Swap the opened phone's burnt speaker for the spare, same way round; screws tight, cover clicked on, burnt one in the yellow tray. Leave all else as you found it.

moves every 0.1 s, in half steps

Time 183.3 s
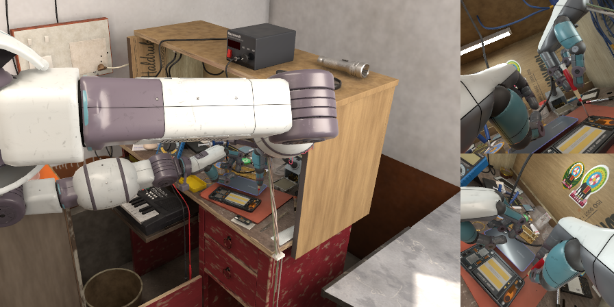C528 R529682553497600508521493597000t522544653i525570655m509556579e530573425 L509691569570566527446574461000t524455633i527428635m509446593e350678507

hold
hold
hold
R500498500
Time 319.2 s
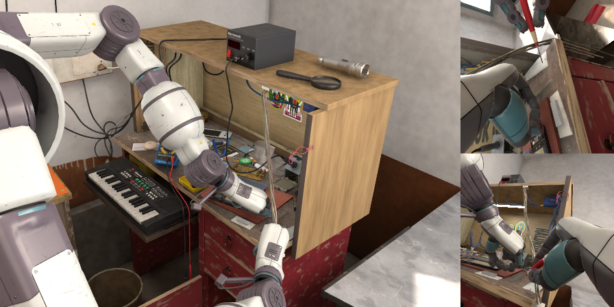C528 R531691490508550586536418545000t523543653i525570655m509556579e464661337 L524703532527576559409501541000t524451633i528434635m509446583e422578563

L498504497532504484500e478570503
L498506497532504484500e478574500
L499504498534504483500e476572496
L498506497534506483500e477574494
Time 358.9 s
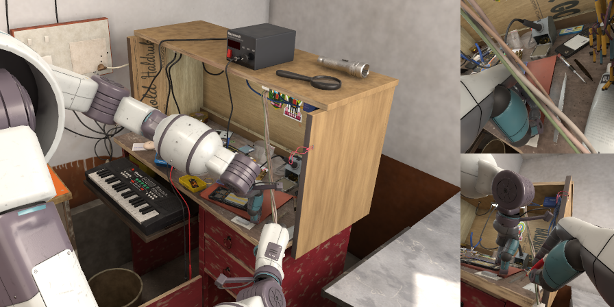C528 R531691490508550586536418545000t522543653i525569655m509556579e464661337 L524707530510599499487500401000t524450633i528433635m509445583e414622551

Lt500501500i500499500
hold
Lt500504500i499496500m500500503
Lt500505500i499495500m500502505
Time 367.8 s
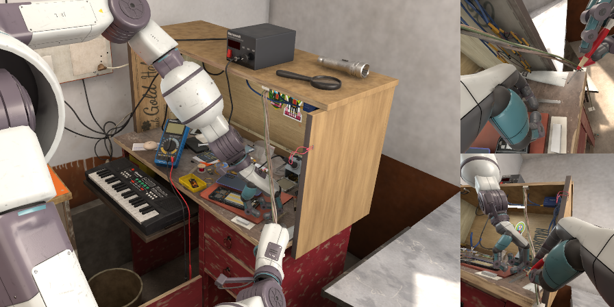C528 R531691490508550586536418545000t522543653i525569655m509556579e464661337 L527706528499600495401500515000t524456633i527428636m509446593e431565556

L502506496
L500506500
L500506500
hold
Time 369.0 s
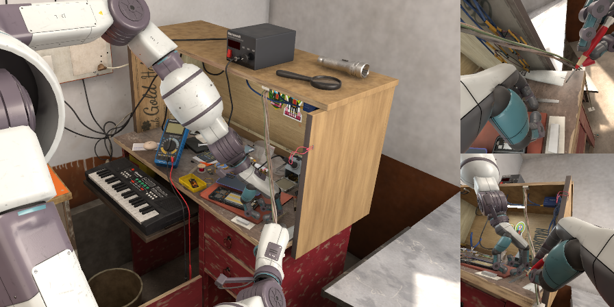C528 R531691490508550586536418545000t522543653i525569655m509556579e464661337 L527707528499600495401500515000t524456633i527428636m509446593e430566557

hold
L499502503
L501502504
L502502506
L501500504
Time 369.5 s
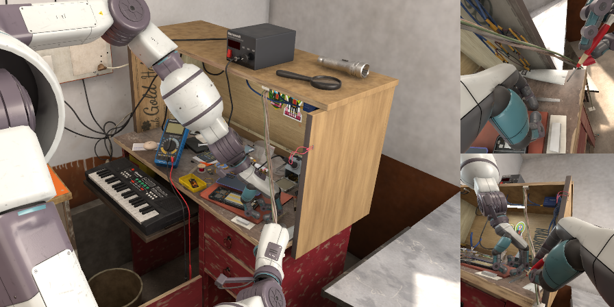C528 R531691490508550586536418545000t522543653i525569655m509556579e464661337 L527707529499600495401500515000t524456633i527428636m509446593e431566556

L501500504
L501500504
L501500504
L501500504
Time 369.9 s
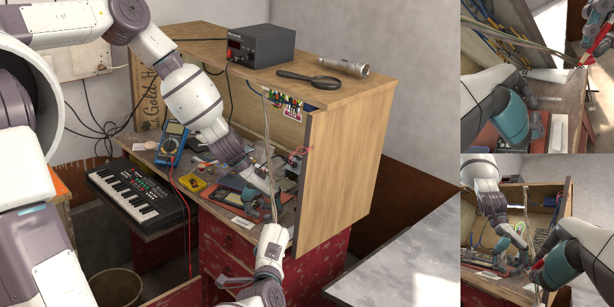C528 R531691490508550586536418545000t522543653i525569655m509556579e464661337 L527707530499600495401500515000t524456633i527428636m509446593e431566556

L501500504
L501500504
L501500504
L502500503
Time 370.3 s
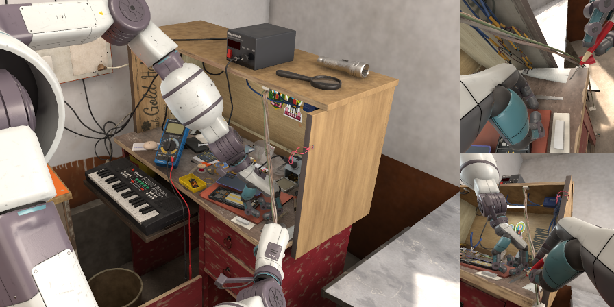C528 R531691490508550586536418545000t522543653i525569655m509556579e464661337 L528707531499600495401500515000t524456633i527428636m509446593e431566556

hold
L501500502
hold
hold
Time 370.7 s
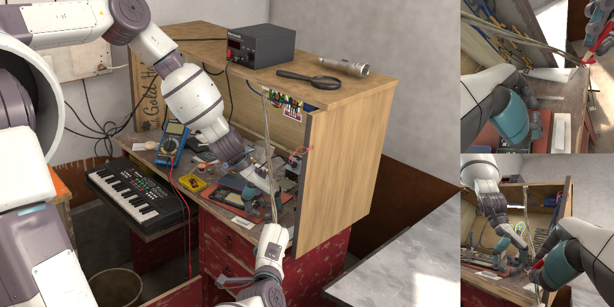C528 R531691490508550586536418545000t522543653i525569655m509556579e464661337 L528707531499600495401500515000t524456633i527428636m509446593e431566556

hold
hold
hold
L500498500
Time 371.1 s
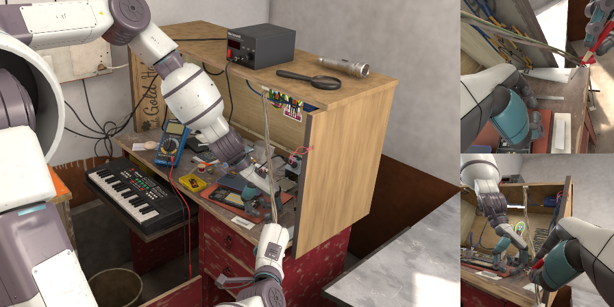C528 R531691490508550586536418545000t522543653i525569655m509556579e464661337 L528707531499600495401500515000t524456633i527428636m509446593e431566556

L500496500
L500496500
L500496500
L498492501
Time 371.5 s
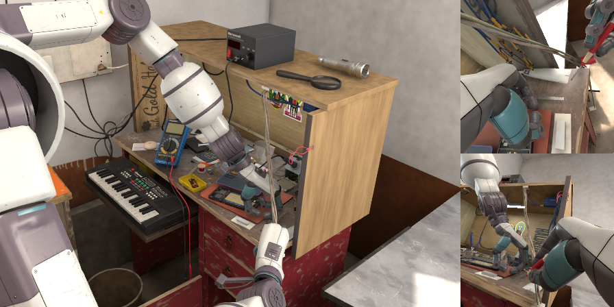C528 R531691490508550586536418545000t522543653i525569655m509556579e464661337 L528707531499600495401500515000t524456633i527428636m509446593e431566556

L498488504
L492490510
L488496515
L484500520
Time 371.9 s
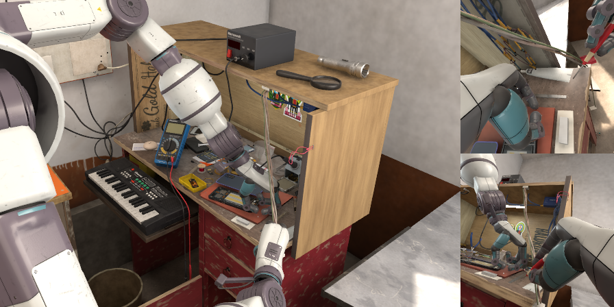C528 R531691490508550586536418545000t522543653i525569655m509556579e464661337 L526705533499600495401500515000t524456633i527428636m509446593e429564558

L487502520
L492500513
hold
L500500500
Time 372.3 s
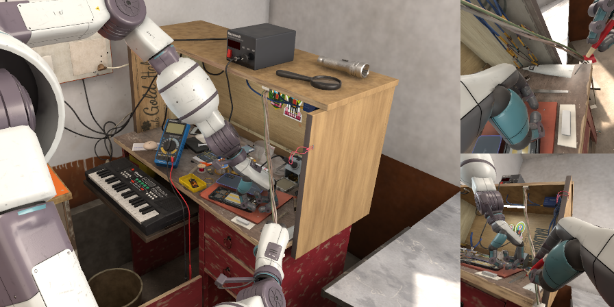C528 R531691490508550586536418545000t522543653i525569655m509556579e464661337 L525705536499600495401500515000t524456633i527428636m509446593e428564559

hold
hold
hold
L494480509508498490500
L490458518515498479500e390552584
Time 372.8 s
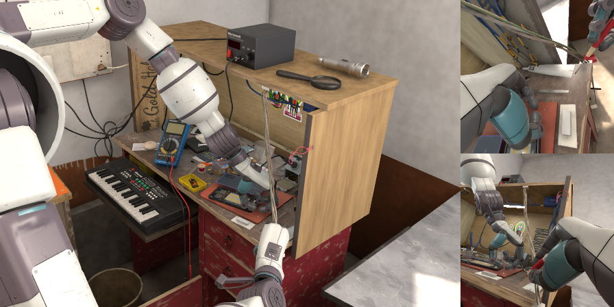C528 R531691490508550586536418545000t522543653i525569655m509556579e464661337 L525705536499600495401500515000t524456633i527428636m509446593e425565562

L486450533523498469500e352590596
L486456538525500462500e349614576
L496462534529498457500
L505468523531498456500
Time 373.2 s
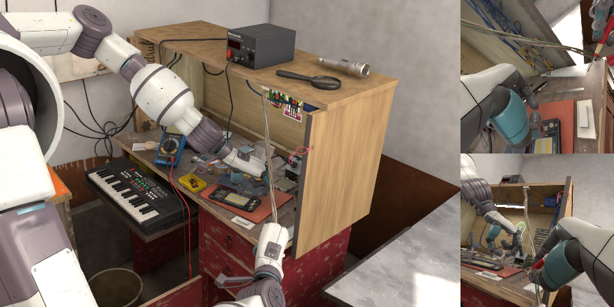C528 R531691490507550586536418545000t522543653i525569655m509556579e464661337 L524694543525596514404522516000t524456633i527428636m509446593e397584577

L515472512531498456500
L520474509533498455500e424630485
L523476506533498455500e441624472
L526480507532498453500e454618463
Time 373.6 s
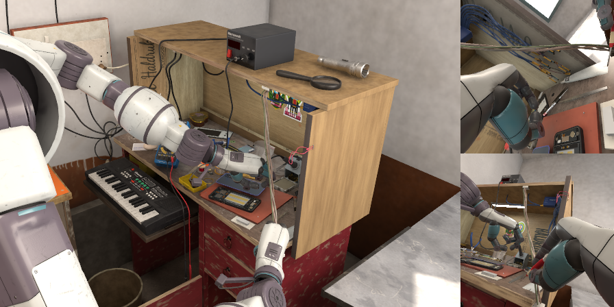C528 R531691490507550586536418545000t522543653i525569655m509556579e464661337 L529688546550580533414545523000t524456633i527428636m509446593e382608576

L539478513529498457500
L555480515527500464500
L567482516523500469500
L570494509519500474500e541556449
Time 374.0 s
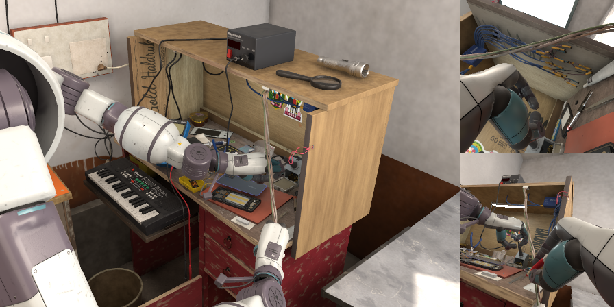C528 R531691490508550586536418545000t522543653i525569655m509556579e464661337 L539682549568558546427560532000t524456633i527428636m509446593e382624567

L569510500515498479500e556546450
L571518492511498483500e564534449
L549522487506500491500
L523508492
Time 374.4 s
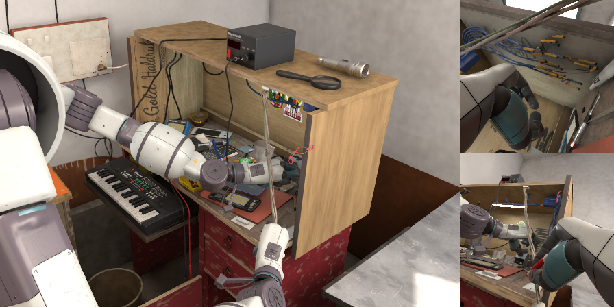C528 R531691490508550586536418545000t522543653i525569655m509556579e464661337 L553684549573546550434566536000t524456633i527428636m509446593e392632558

hold
L497502499
L497502499
L475504495496500505500
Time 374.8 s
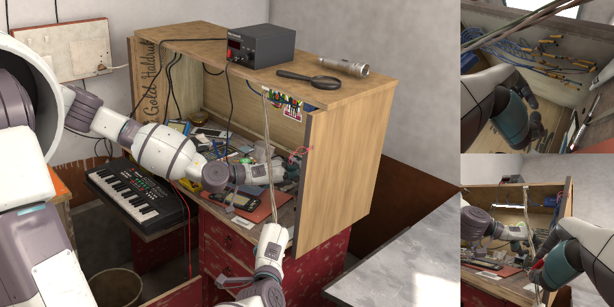C528 R531691490508550586536418545000t522543653i525569655m509556579e464661337 L553685549573546550434566536000t524456633i527428636m509446593e393632558

L446508490490498511500
L427510487483498521500e442480540
L426512486479498526500e453460545
L437514484471498533500e472438549
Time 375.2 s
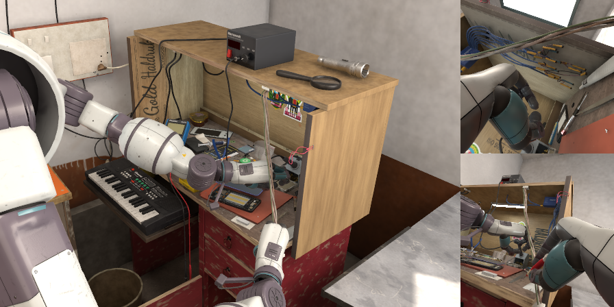C528 R531691490508550586536418545000t522543653i525569655m509556579e464661337 L540687546566559546426560529000t524456633i527428636m509446593e383628565

L445520481467498541500e494422549
L455522479465498544500e516406547
L464522478463498546500e535396539
L471522478463498546500e553388530
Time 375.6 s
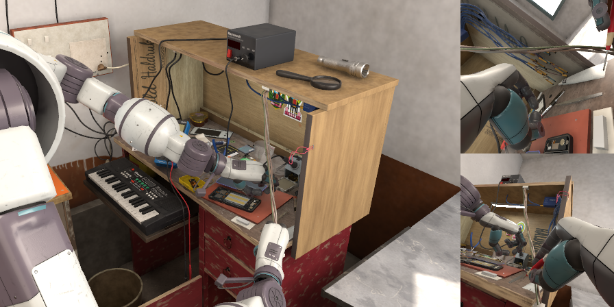C528 R531691490508550586536418545000t522543653i525569655m509556579e464661337 L530692542549581533413545517000t524456633i527428636m509446593e384612573

L476524478463498546500e568384520
L482526480463498546500
L489528483465498544500
L496524491470498538500e601380480
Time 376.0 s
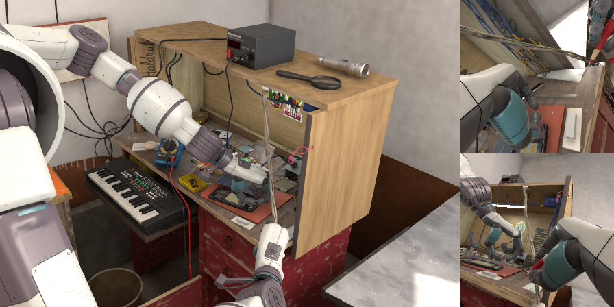C528 R531691490508550586536418545000t522543653i525569655m509556579e464661337 L523699536517598508402517507000t524456633i527428636m509446593e398591575

L501520497476498530500e602386467
L505516504480498525500e605388453
L504516502484498523500e619388430
L506512506486498519500e620394417
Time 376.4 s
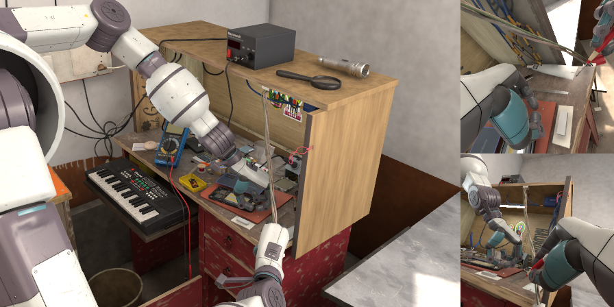C528 R531691490508550586536418545000t522543653i525569655m509556579e464661337 L522704535499600493400500505000t524456633i527428636m509446593e418571567

L508502509e583428437
Le539468468
hold
hold
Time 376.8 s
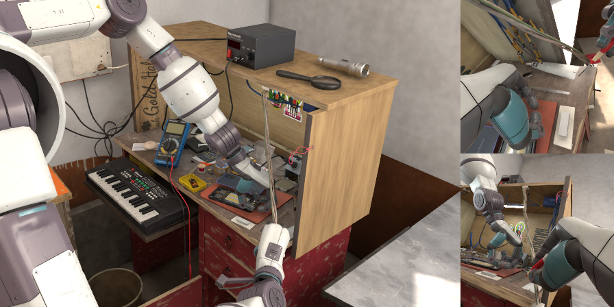C528 R531691490508550586536418544000t522543653i525569655m509556579e464661337 L523705536495599489400495505000t524456633i527428636m509446593e428562559

hold
hold
L503498498e502500499
Le502500499
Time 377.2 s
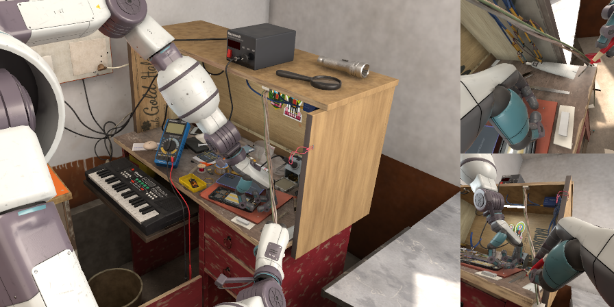C528 R531691490508550586536418545000t522543653i525569655m509556579e464661337 L523705536495599490400495505000t524456633i527428636m509446593e428562559

Le502500499
Le502500499
L500500500e500500500
Le500502500
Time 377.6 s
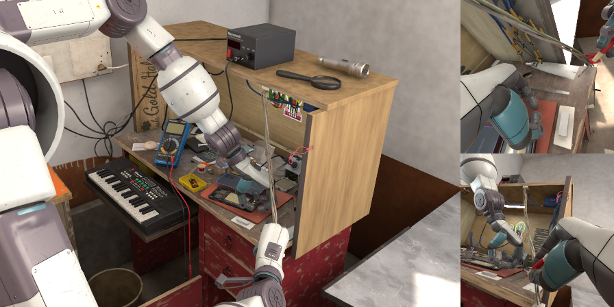C528 R531691490508550586536418545000t522543653i525569655m509556579e464661337 L523704536495599490400495505000t524456633i527428636m509446593e428562558

Le500502500
L500500500
L497502495
L494502487
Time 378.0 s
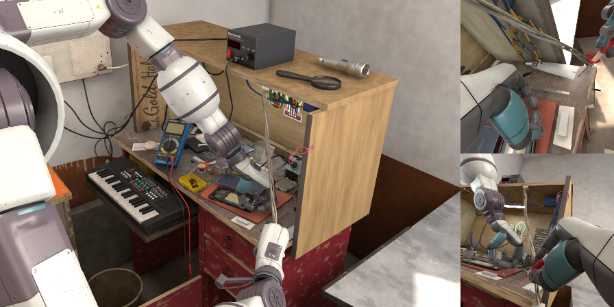C528 R531691490508550586536418545000t522543653i525569655m509556579e464661337 L523705535495599490400495505000t524456633i527428636m509446593e428562559

L492502484e482516516
L493504485e482518516
L495506492e484520513
L498506497e488518510
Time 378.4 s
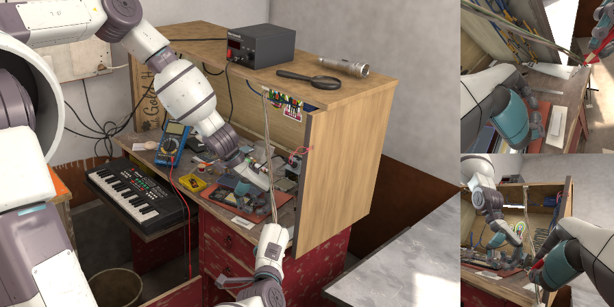C528 R531691490508550586536418545000t522543653i525569655m509556579e464661337 L521706533495599490400495505000t524456633i527428636m509446593e424566562

L502504499e490514507
L500508500e492518505
L501504502e492514505
Le497506502
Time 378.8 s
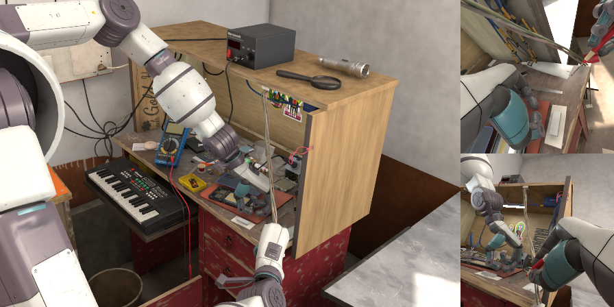C528 R531691490508550586536418545000t522543653i525569655m509556579e464661338 L522706532495599490400495505000t524456633i527428636m509446593e423569563

Le498504501
hold
hold
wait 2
L498500501
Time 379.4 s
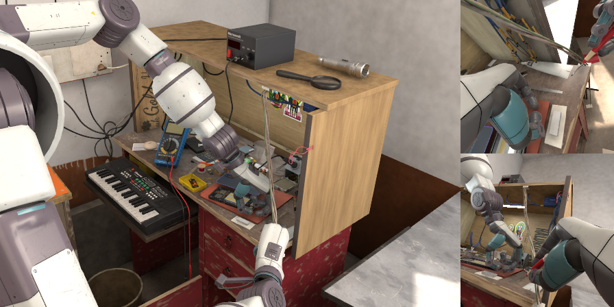C528 R531691490508550586536418545000t522543653i525569655m509556579e464661338 L522706532495599490400495505000t524456633i527428636m509446593e422569563

hold
hold
hold
L499502498e497504502
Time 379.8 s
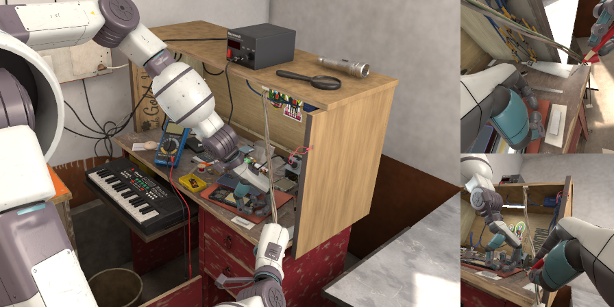C528 R531691490508550586536418545000t522543653i525569655m509556579e464661338 L522706533495599490400495505000t524456633i527428636m509446593e422569563

Le493510504
Le491516508
L501502502e491514508
Le493510504
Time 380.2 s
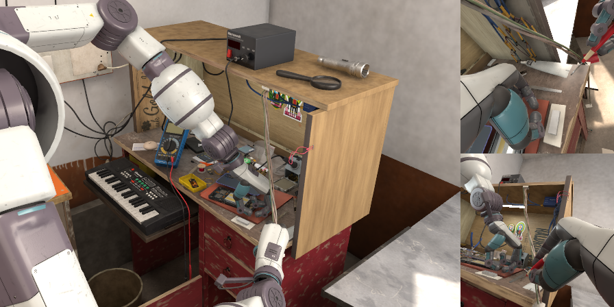C528 R531691490508550586536418545000t522543653i525569655m509556579e464661337 L521707532495599490400495505000t524456633i527428635m509446593e421572565

hold
Le500500500
Le500500500
Le500500500
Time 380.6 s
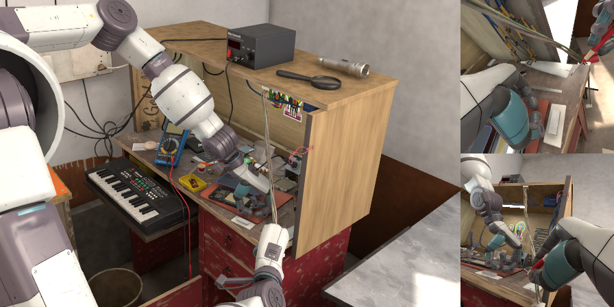C528 R531691490508550586536418545000t522543653i525569655m509556579e464661337 L521707532495599490400495505000t524456633i527429635m509446593e420572565

Le500500500
Le500500500
Le500500500
Le500500500
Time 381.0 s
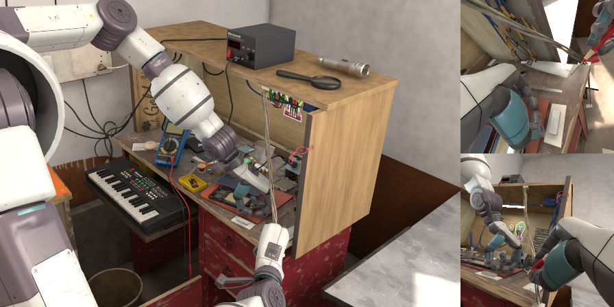C528 R531691490508550586536418545000t522543653i525569655m509556579e464661337 L521707532495599490400495505000t524456633i527429635m509446593e420572565

L500500500e500500500
hold
Li500499500
Rt502508498i501491497
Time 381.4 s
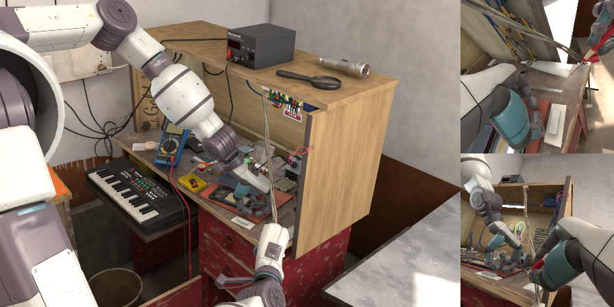C528 R531691490508550586536418545000t522543653i525569655m509556579e464661337 L521707533495599490400495505000t524456633i527428635m509446593e420572565

hold
hold
L499498503e498502501
Le493506504
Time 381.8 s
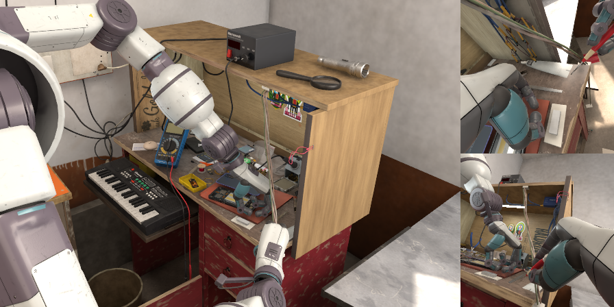C528 R531691490508550586536418545000t523542653i525569655m509556579e464661337 L521707533495599490400495505000t524456633i527428635m509446593e420572565

L501498504e492508505
Le493510504
hold
hold
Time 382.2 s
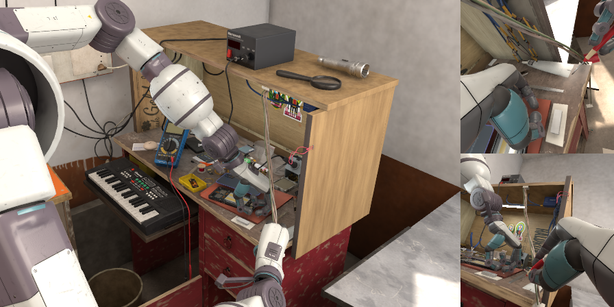C528 R531691490508550586536418545000t523542653i525569655m509556579e464661338 L521707533495599490400495505000t524456633i527428635m509446593e418573566

hold
hold
L498500501e495506503
Le490510507
Le488514508
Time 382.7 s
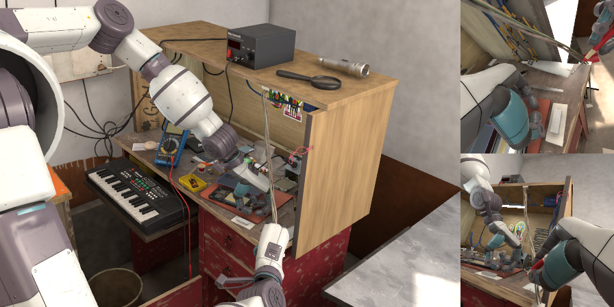C528 R531691490508550586536418545000t523542653i525569655m509556579e464661338 L521707533495599490400495505000t524456633i527428635m509446593e417574566

L499500503e488516508
L498500504e485516507
Le487516506
hold
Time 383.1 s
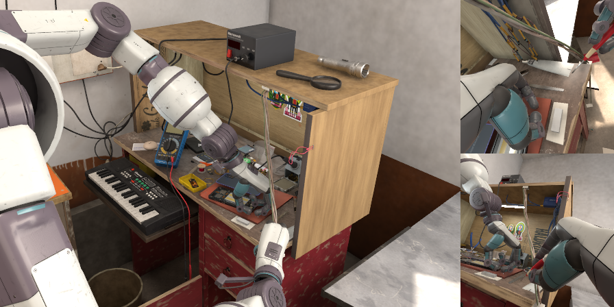C528 R531691490508550586536418545000t523542653i525569655m509556579e464661338 L521707534495599490400495505000t524456633i527428635m509446593e415577568

hold
L501500502
hold
hold
hold
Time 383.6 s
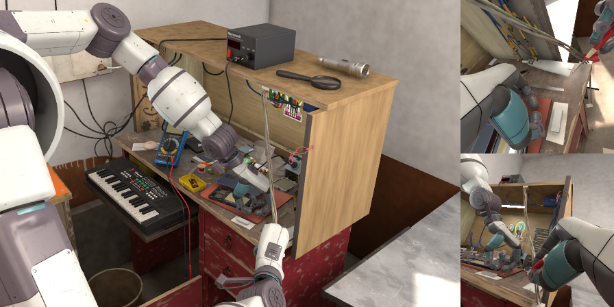C528 R531691490508550586536418545000t523542653i525569655m509556579e464661338 L521707534495599490400495505000t524456633i527428635m509446593e415578568

L500498500e493506504
L500496500e488512508
L498496501e485516507
L500494500e487514506
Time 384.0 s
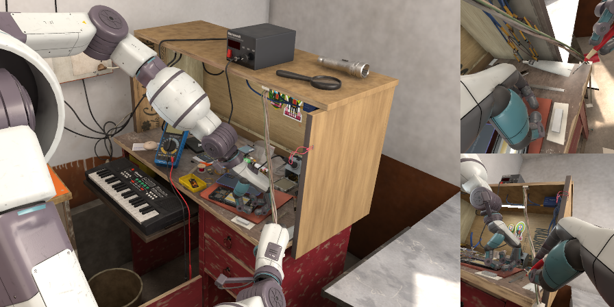C528 R531691490508550586536418545000t523542653i525569655m509556579e464661337 L521706534495599490400495505000t524456633i527428635m509446593e413580569

L503494501e489512505
L505496504e491514504
L512494511e494514502
L515496516500498500500e499512498
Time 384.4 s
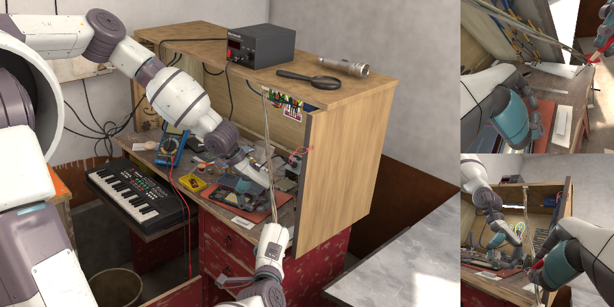C528 R531691490508550586536418545000t523542653i525569655m509556579e464661338 L523705535495599490400495505000t524456633i527428635m509446593e411582570

L509502511e503512498
Le502506499
L503498501500500500500
hold
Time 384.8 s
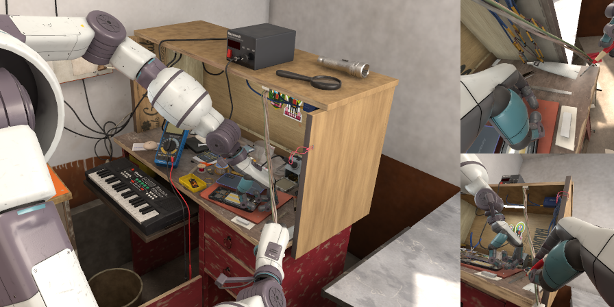C528 R531691490508550586536418545000t523542653i525569655m509556579e464661338 L524705536494599490400495504000t524456633i527428635m509446593e411583570

hold
L497480509508502490500e473502517
L493460519517502482500e441516531
L491454523521502474500i500501500e412550538
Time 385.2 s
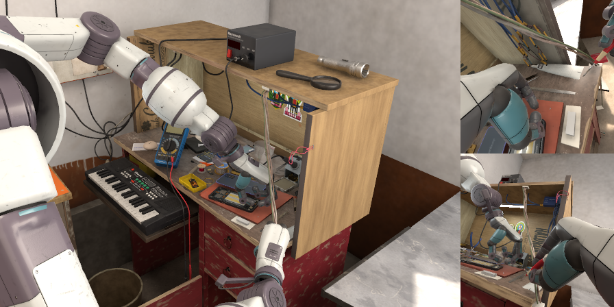C528 R531691490507550586536418545000t523542653i525569655m509556579e464661337 L523700539502600497400502505000t524456633i527428635m509446593e406584573

L494460523525502469500e401584528
Rt500509498 L495472525528502465500e398604516
L503470522530502462500e406606502
L508472516533502459500
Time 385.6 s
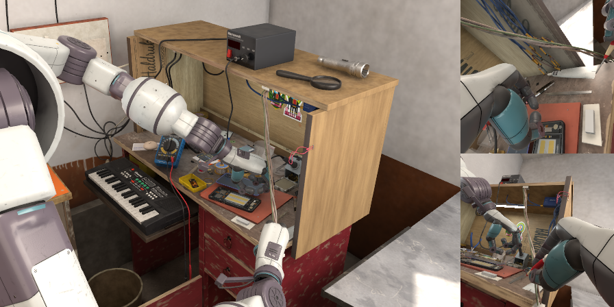C528 R531691490508550586536418545000t522542653i525569655m509556579e464661337 L524693544526595516404525509000t524456633i527429635m509446593e387602576

L513476508535502458500
L518478505535502456500
L521480503535502456500
L527484504535502456500e459618436
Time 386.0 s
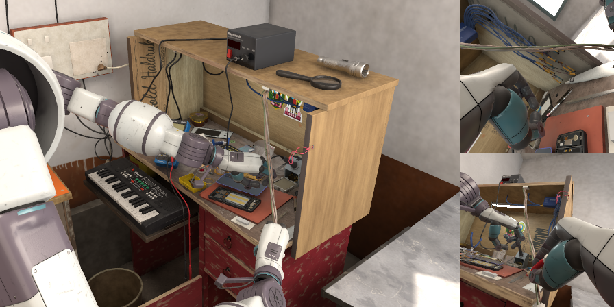C528 R531691490507550586536418545000t522542653i525569655m509556579e464661337 L529687546549580533413546518000t524456633i527429635m509446593e375624570

L543480511533502459500e481606431
L558480515531502463500e504596426
L568488513525502469500e522592417
L570498509523502473500e535586411
